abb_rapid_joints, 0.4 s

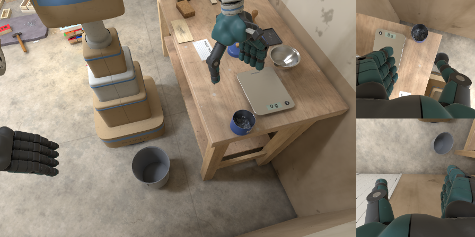R joints 56 16 62 18 -116 -81, 662 -241 967, 0 0 -100, 0 100 0, 156, tips 0 -96 181, 43 93 184, 14 93 184, -14 93 184, -43 93 184. L joints 25 61 107 -124 105 -56, 532 477 1042, 31 11 -94, 26 -97 -3, 117, tips 0 74 181, 43 -69 184, 14 -69 184, -14 -69 184, -43 -69 184. Torso joints 536. Camera 966 184 1592, -47 10 -88, 25 97 -2
T_ROB_R: MoveAbsJ [56.3,16.1,62.2,18.4,-115.9,-80.6], vmax, fine, tool0;
T_ROB_R: g_MoveTo 156.4;
T_ROB_R: Set_thumb [0.0,-95.8,180.6];
T_ROB_R: Set_index [42.7,92.8,183.7];
T_ROB_R: Set_middle [14.2,92.8,183.7];
T_ROB_R: Set_ring [-14.2,92.8,183.7];
T_ROB_R: Set_little [-42.7,92.8,183.7];
T_ROB_L: MoveAbsJ [25.1,60.9,106.7,-124.1,105.2,-55.8], vmax, fine, tool0;
T_ROB_L: g_MoveTo 116.7;
T_ROB_L: Set_thumb [0.0,74.0,180.8];
T_ROB_L: Set_index [42.7,-68.6,183.8];
T_ROB_L: Set_middle [14.2,-68.6,183.8];
T_ROB_L: Set_ring [-14.2,-68.6,183.8];
T_ROB_L: Set_little [-42.7,-68.6,183.8];
Set_torso [536.5];

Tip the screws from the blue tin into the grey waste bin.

T_ROB_R: MoveAbsJ [56.3,16.1,62.3,18.4,-116.1,-80.5], vmax, fine, tool0;
T_ROB_L: MoveAbsJ [23.7,46.1,103.0,-150.0,94.5,-54.1], vmax, fine, tool0;
T_ROB_L: g_MoveTo 108.1;
T_ROB_L: Set_thumb [0.0,66.0,180.8];
T_ROB_L: Set_index [42.7,-65.3,183.8];
T_ROB_L: Set_middle [14.2,-65.3,183.8];
T_ROB_L: Set_ring [-14.2,-65.3,183.8];
T_ROB_L: Set_little [-42.7,-65.3,183.8];
